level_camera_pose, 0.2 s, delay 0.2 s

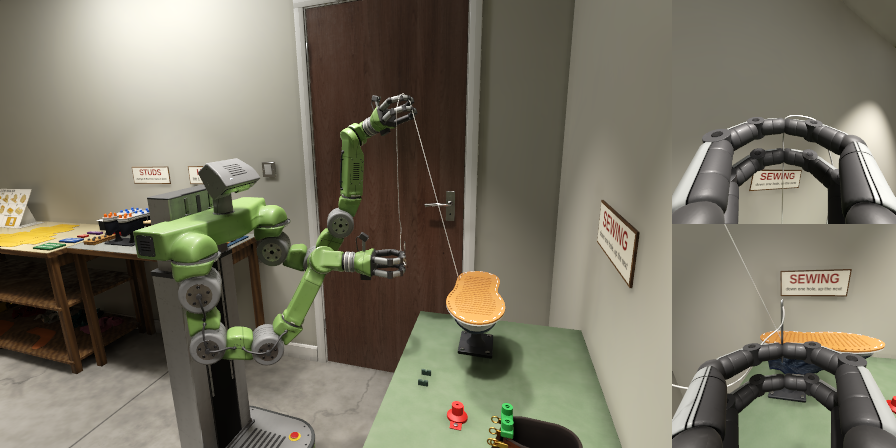R 181 408 1117, 97 0 -23, -23 -3 -97, 0, tips 18 -7 130, 18 5 131, -18 6 129, -18 -6 129. L 232 -41 1303, 69 -40 -60, -70 -17 -69, 0, tips 18 5 132, 18 -5 132, -18 -5 132, -18 6 132. Base. Camera 1444, -1 24 97, 100 5 0
R545602529597500477477497403000t500500500i500500500m500500500r500500500 L558490576569460440430483431000t500500500i500500500m500500500r500500500 B500500500

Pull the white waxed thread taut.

R547603531598501479479500402000t500503498i500496498m500496498r500504498 L555485578569459440430483431000t500494496i500509495m500508495r500492495
